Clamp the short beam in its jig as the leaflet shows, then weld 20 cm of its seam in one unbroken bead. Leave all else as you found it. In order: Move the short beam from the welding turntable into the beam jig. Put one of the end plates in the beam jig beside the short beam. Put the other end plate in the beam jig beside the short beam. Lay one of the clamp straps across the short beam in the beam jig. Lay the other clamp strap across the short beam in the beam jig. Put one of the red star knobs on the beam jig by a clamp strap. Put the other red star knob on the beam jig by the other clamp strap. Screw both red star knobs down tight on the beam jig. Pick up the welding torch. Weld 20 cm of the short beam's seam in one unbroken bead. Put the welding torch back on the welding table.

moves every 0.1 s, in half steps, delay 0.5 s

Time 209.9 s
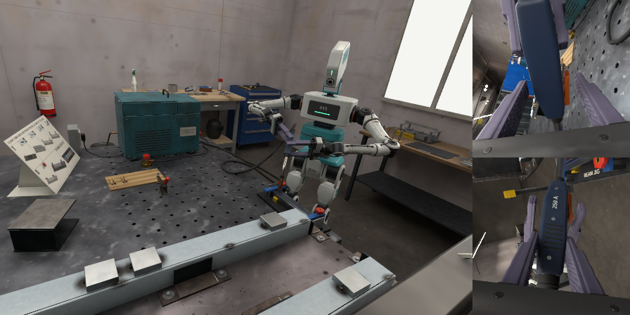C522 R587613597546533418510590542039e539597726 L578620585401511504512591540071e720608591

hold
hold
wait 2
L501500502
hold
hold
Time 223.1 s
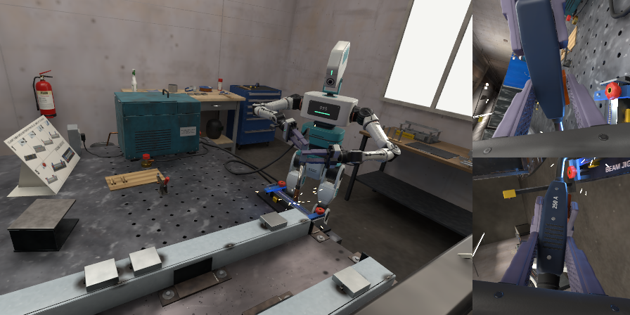C522 R601612572546534418510590543039e547595699 L593619560401511504512591541047e725615595

L502500499
R502494496 L502500499
R504494495 L503500498
R504494495 L503500498
R502494496 L502500499
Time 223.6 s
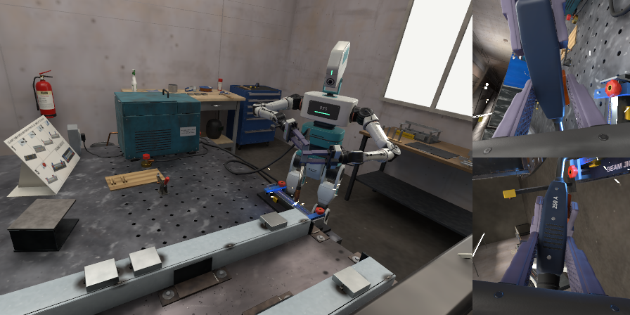C522 R602612571546534418510590543039e548595698 L594619558401511504512591541047e725615595

R502494496 L502500499
R502494496 L502500499
R504494495 L503500498
R504494495 L502500496
R502494496
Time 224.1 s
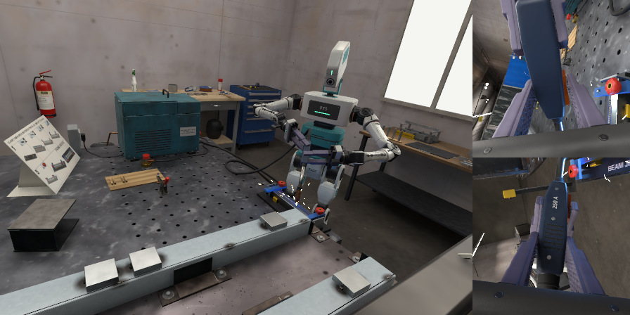C522 R602612570546534418510590543039e549595697 L594619557401511504512591541047e725615595

R502494496 L502500499
R502494496 L503500498
R504494495 L503500498
L503500498
R502494496 L502500499
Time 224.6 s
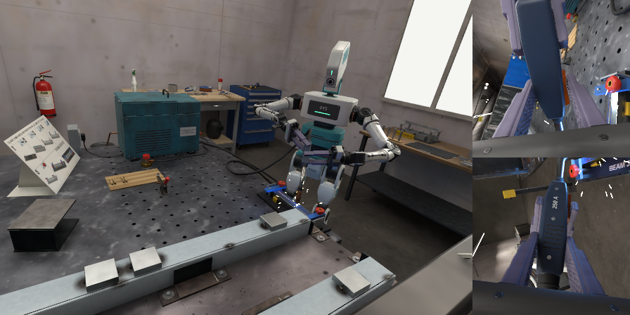C522 R603612568546534418510590543039e549595695 L595619556401511504512591541047e725615595

R502494496 L502500499
R502496496 L503500498
R502494496 L503500498
R502494496 L502500499
hold
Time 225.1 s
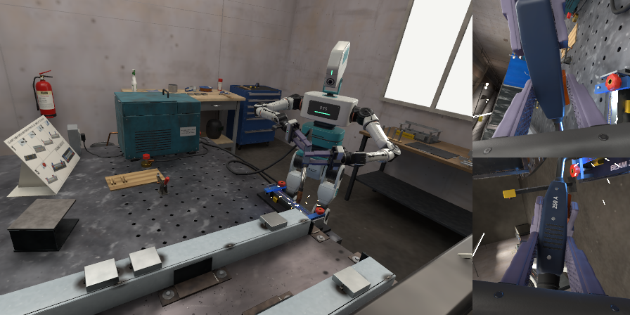C522 R604612567546534418510590543039e550595694 L595619555401511504512591541047e725615595

R500494500
hold
hold
R502494499 L501500502
R502494496 L502500499
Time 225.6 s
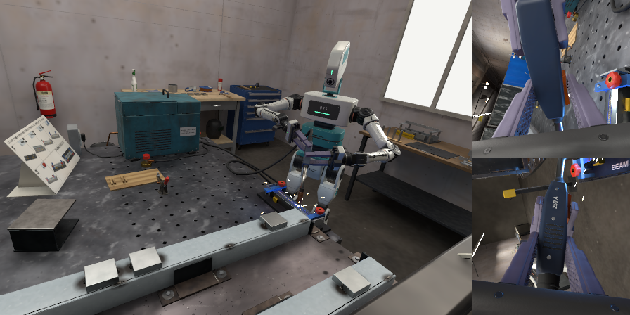C522 R604612567546534418510590543039e550595694 L596619554401511504512591541047e725615595

R504494495 L503500498
R502494496 L503500498
R502494496 L502500499
R502494496 L502500499
R502496496 L502500499
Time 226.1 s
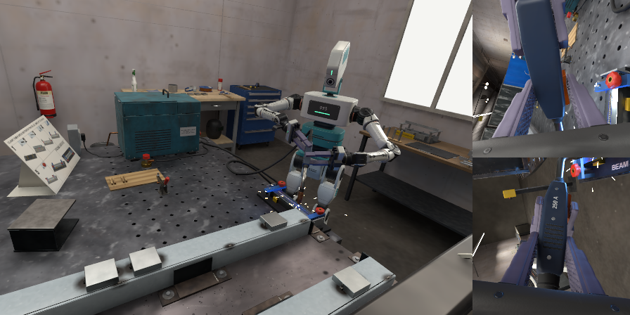C522 R604612567546534418510590543039e550595694 L596619554401511504512591541047e725615595

R504494495 L503500498
R504494495 L503500498
R502494496 L502500499
R502494496 L502500499
R502494496 L502500499
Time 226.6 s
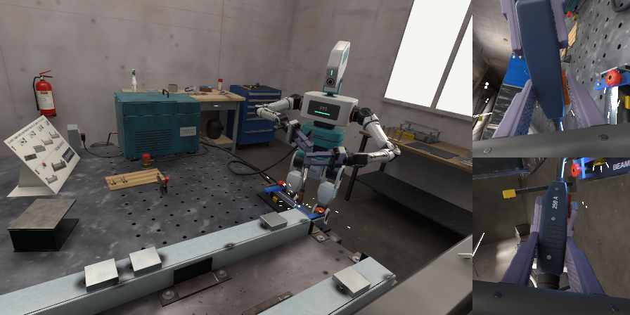C522 R605612565546534418510590543039e551595692 L597619553401511504512591541047e725615595

R504494495 L503500498
R504494495 L503500498
R502494496 L502500499
R502494496 L501500497
R502494496 L501500497
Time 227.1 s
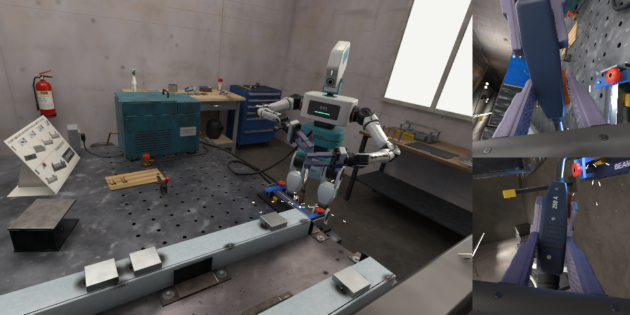C522 R605612564546534418510590543039e552595692 L597619552401511504512591541047e725615595

R504496495 L503500498
L503500498
R502494496 L502500499
R502494496 L502500499
R504494495 L503500498
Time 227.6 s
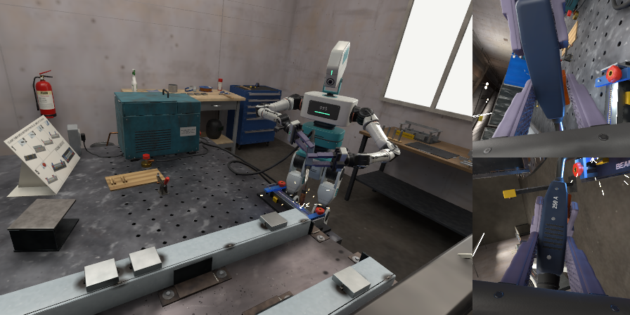C522 R606612563546534418510590543039e553595690 L598619551401511504512591541047e724615595

R504494495 L503500498
R502494496 L502500499
R502494496 L501500497
R502494496 L501500497
R504494495 L503500498
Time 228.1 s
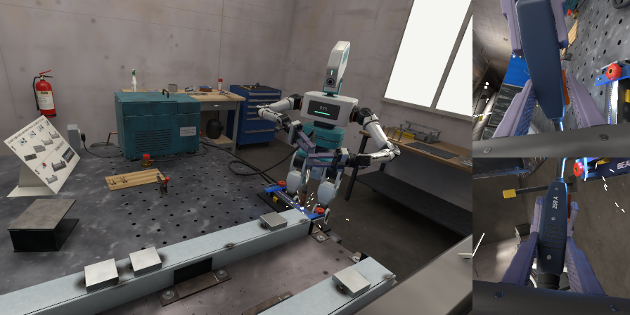C522 R607612562546534418510590543039e554595689 L599619550401511504512591541047e724615595

R504494495 L503500498
L503500498
R502494496 L502500499
R502494496 L503500498
R504494495 L503500498
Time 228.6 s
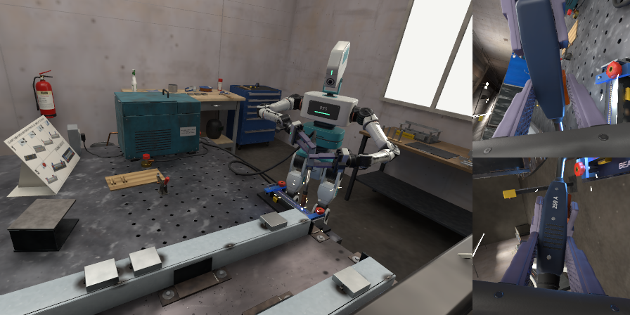C522 R607612561546534418510590543039e554595688 L599619549401511504512591541047e724615594

R504494495 L503500498
R502494496 L502500499
R502494496 L501500497
R502494496 L501500497
R504494495 L503500498
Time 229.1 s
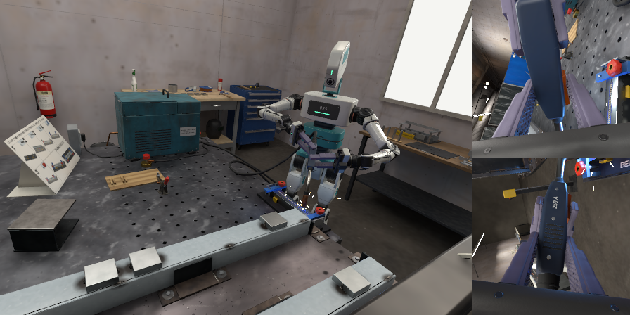C522 R608612560546534418510590543039e555595687 L600619548401511504512591541047e724614594

R504494495 L503500498
L503500498
R502496496 L502500499
R502494496 L502500499
R504494495 L503500498
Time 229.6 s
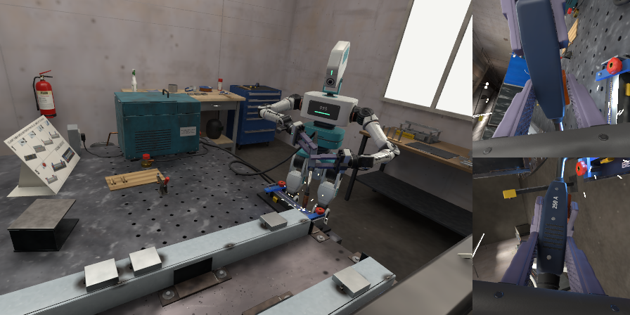C522 R609612559546534418510590543039e556595686 L600619547401511504512591541047e723614594

R504494495 L503500498e501494497
R502494496 L502500499e501494497
R502494496 L501500497e499498498
R502494496 L501500497e497500499
R504494495 L503500498e497500499
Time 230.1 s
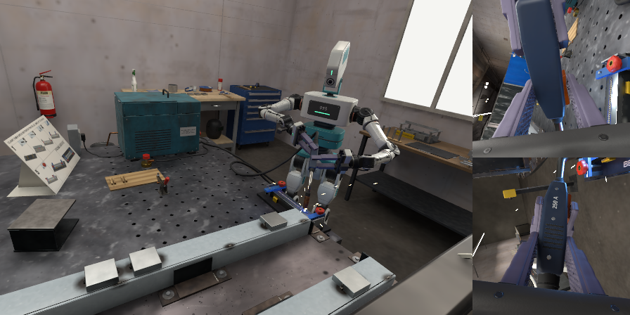C522 R609612558546534418510590543039e557595685 L601619546401511504512591541047e723614594

R504494495 L503500498e500498500
L503500498
R502494496 L502500499
R502494496 L503500498
R504494495 L503500498
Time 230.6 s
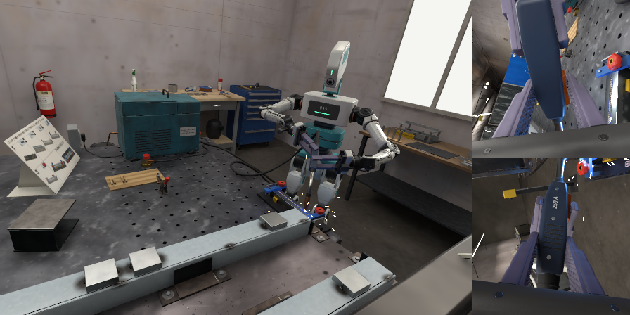C522 R610612557546534418510590543039e557596684 L602619545401511504512591541047e723614594

R502494496 L502500496
R502494496
R502494496 L502500499
R504494495 L503500498
R504494495 L503500498
